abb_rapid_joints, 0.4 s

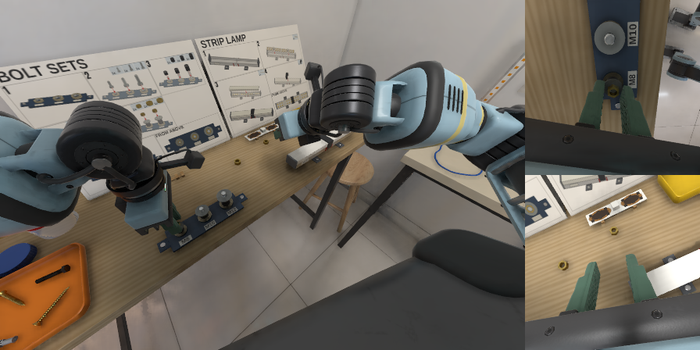R joints 117 54 -72 128 -128 83 67, 566 -213 917, 71 6 -70, 8 -100 -1, 33. L joints 123 29 -81 114 -88 97 -4, 447 86 845, -1 -1 -100, -100 -2 1, 21. Torso joints 281. Base. Head -20 48. Camera 226 -27 1179, 63 -23 -74, -34 -94 0
T_ROB_R: MoveAbsJ [117.5,54.0,-72.2,127.6,-128.0,83.5,67.1], vmax, fine, tool0;
T_ROB_R: g_MoveTo 33.3;
T_ROB_L: MoveAbsJ [122.8,29.2,-81.1,113.8,-88.0,97.4,-4.0], vmax, fine, tool0;
T_ROB_L: g_MoveTo 20.5;
Set_torso [280.8];
Set_base [0.0,0.0,0.0];
Set_head [-20.0,48.1];

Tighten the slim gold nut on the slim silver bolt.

T_ROB_L: MoveAbsJ [122.6,29.0,-80.9,113.7,-87.9,97.9,50.1], vmax, fine, tool0;
Set_base [0.1,0.0,0.0];
